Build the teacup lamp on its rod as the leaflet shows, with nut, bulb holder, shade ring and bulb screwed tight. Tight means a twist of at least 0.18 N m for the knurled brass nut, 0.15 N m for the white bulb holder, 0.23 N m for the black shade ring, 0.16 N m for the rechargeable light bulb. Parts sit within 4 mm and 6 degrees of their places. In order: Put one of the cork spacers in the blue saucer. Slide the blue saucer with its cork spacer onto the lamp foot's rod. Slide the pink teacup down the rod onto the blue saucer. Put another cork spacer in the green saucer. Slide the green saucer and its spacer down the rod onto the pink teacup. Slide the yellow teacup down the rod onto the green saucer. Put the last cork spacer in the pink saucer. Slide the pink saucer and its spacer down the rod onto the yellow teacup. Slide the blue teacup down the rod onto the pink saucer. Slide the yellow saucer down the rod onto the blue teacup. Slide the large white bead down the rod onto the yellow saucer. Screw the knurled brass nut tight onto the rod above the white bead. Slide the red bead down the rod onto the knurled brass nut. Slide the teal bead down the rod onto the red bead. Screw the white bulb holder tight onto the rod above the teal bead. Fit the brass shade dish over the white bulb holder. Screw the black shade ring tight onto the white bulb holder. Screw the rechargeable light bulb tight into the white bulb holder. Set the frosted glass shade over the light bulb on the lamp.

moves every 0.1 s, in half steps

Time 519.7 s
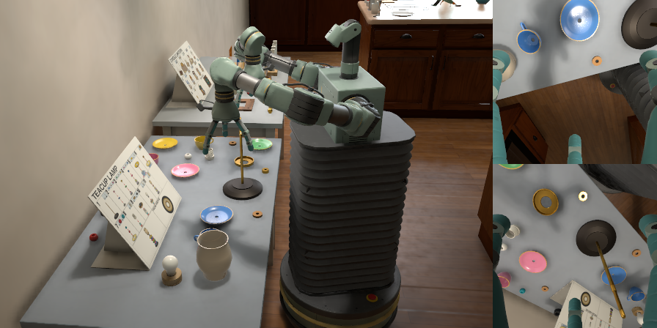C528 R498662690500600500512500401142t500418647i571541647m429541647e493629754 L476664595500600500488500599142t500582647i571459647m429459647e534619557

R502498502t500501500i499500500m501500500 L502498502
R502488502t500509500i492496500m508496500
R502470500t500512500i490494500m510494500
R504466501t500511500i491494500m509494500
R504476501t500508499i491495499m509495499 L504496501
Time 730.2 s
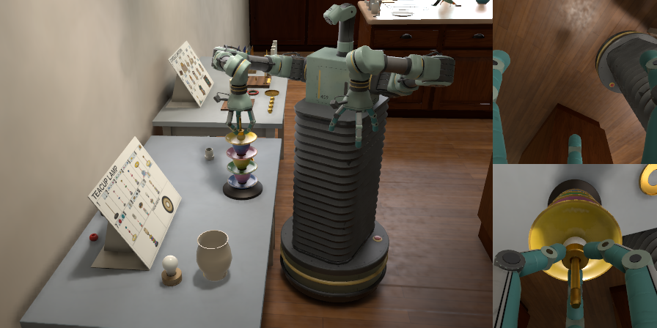C528 R485678653500600500579500562023t500481645i518509645m484510645e469628721 L580660602500600500417500556142t500582647i571459647m429459647e647616620

hold
R501498503500506500500i468490480
R501498503500510500500
hold
hold
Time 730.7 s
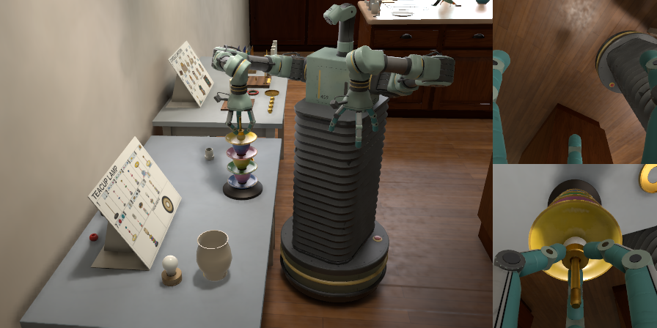C528 R485678653500600501581500559023t500481645i518509645m484510645e469628721 L580660601500600500417500556142t500582647i571459647m429459647e647616620

hold
hold
Ri467491479m525479480
hold
R501500503
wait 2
R501500503500508500500
R501500503500516500500
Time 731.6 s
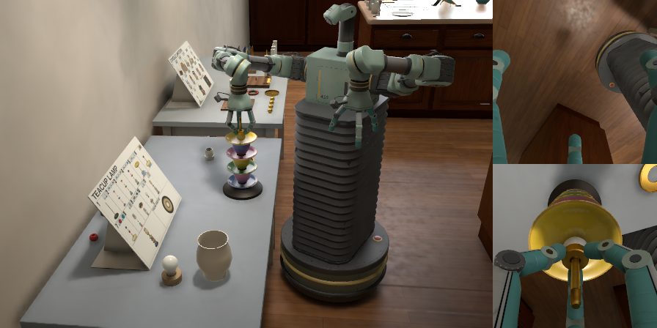C528 R485678653500600500582500557023t500481645i518509645m484510645e469629721 L580660602500600500417500556142t500582647i571459647m429459647e647616620

R501500503500520500500
R501500503500522500500
R501500503500522500500
R501500503500522500500t501522488i467492479m524478480
R501500503500520500500
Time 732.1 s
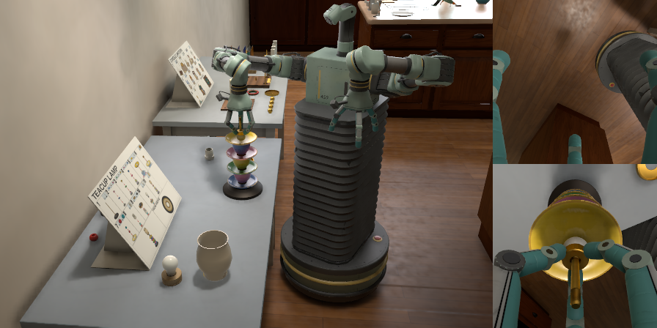C528 R485678653500600500589500545023t500481645i518509645m484510645e469629721 L580660602500600500417500556142t500582647i571459647m429459647e647616620

R501500503500520500500
R501500503500522500500
R501500503500522500500
hold
hold
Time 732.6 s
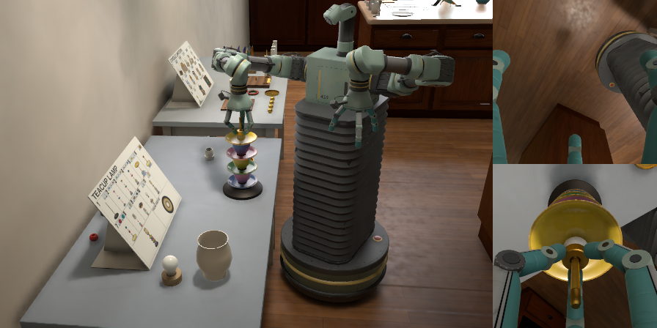C528 R485678653500600500594500534023t500481645i518509645m484510645e469630721 L580660602500600500417500556142t500582647i571459647m429459647e646616620

hold
Rt501522488i466493479
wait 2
Rt500511495i483494492m514489492
Rt500499500i500499500m501500500
Rt500499500i501501500m499500500
Rt500498500i501502500m497501500
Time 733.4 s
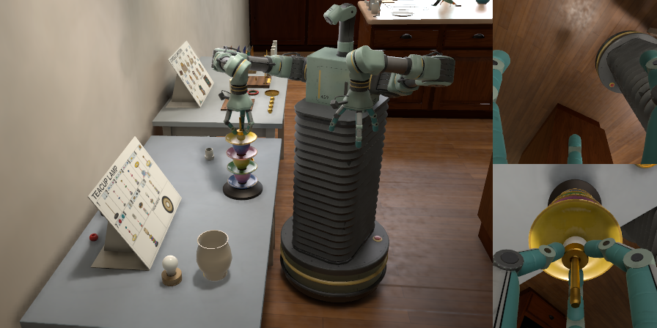C528 R485678653500600500594500533027t500478645i520509645m482511646e469630721 L580660601500600500417500556142t500582647i571459647m429459647e647616620

Rt500497500i502503500m497501500
hold
Rm498501500
Rt500498500i501501500m497501500
Rt500497501i502502501m497501501
Rm497501501
Rt500498501i502502501
hold
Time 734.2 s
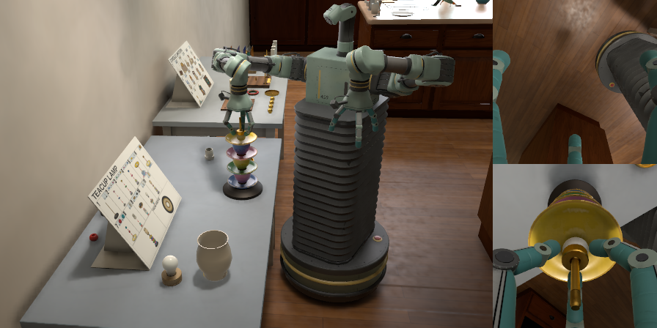C528 R485679653500600501594500533039t500473647i524514646m477514646e469630721 L580660601500600500417500556142t500582647i571459647m429459647e647616620

Rt500499500
hold
R501494503 L501498503500498500500t500496500i496502500m504502500
R501480503 L503498503500484500500t500488500i489506500m511506500
R501462503 L505498504500468500500t500488500i490506500m510506500
R501446503 L507498505500450500500t500490500i491506500m509506500
R503434503 L509498504500438500500t500494500i491506500m509506500
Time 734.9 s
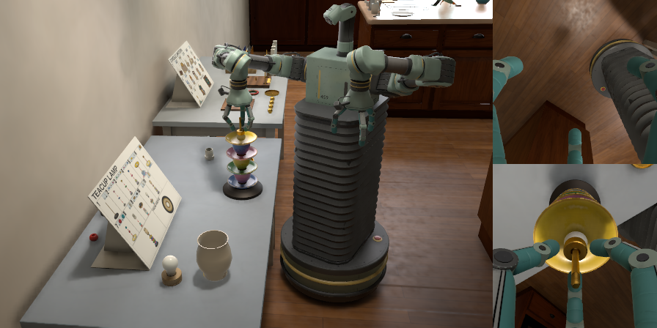C528 R485672653500600500594500533039t500472646i524514646m477514646e470627721 L580660602500600500408500539120t500568647i559466647m441466647e647616620

R503418503 L509498504500422500500t500495500i490506500m510506500
R501404507 L511500504500408500500t500495500i490505500m510505500
R504406534 L511500504500398500500t500494500i490505500m510505500
R508420566 L513500505500394500500t500493500i490505500m510505500
R511442597 L512498507500392500500t500492500i490506500m510506500
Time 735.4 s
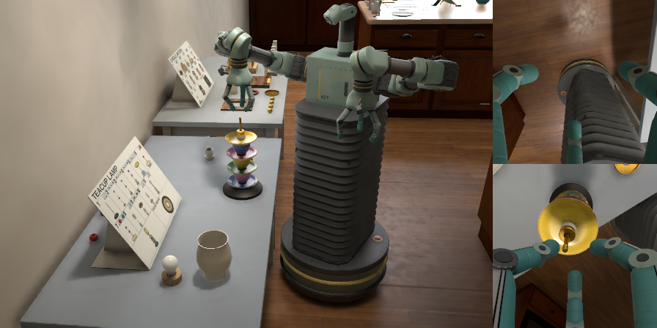C528 R486656657500600500594500533039t500472646i524514646m477514646e473615725 L582661602500600500403500478094t500560647i545474647m455474647e649619619

R511460612 L512498507498392499500t500491500i490506500m510506500
R511474612 L510498506498390499500t500491500i490506500m510506500
R510480603 L511500504501390498500t500491500i490506500m510506500
R511484586 L511500504500390500500t500491500i495503500m505503500
R510486573 L514500503500392500500t500488500i496503500m504503500
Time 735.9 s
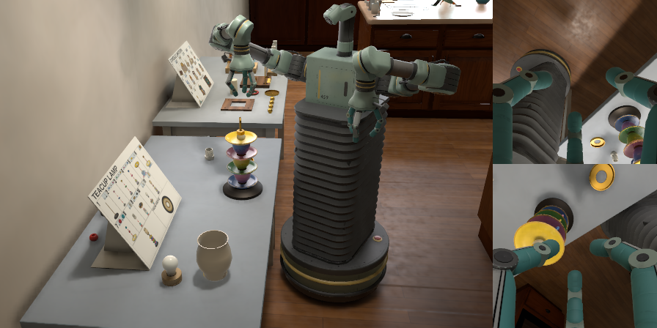C528 R488650681500600500594500533039t500472646i524514646m477514646e467613743 L585661603500600500456500410063t500545647i532482647m468482647e651622618

R510488562500500500500 L514500503500392500500t500488500e501526492
R508488555 L516500504500390500500t500497499i493504498m507504498
R505490536 L513500505500390500500t500490497i483509494m517509494
R503494519 L513498505500390500500t500497500i500499500m500499500
L513500505500392500500
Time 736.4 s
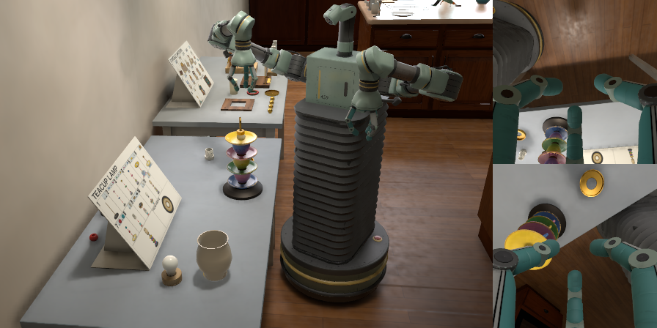C528 R489648689500600500594500533039t500472646i524514646m477514646e465613751 L588661603500600500535500406041t500533646i523487645m477487645e652627617

R501498503 L514500503500392500500i509495503m491495503
L514500503500394500500e505510498
L513498505500396500500e506500500
L511498504500408500500e508500501
L509498506500422500500e504504500
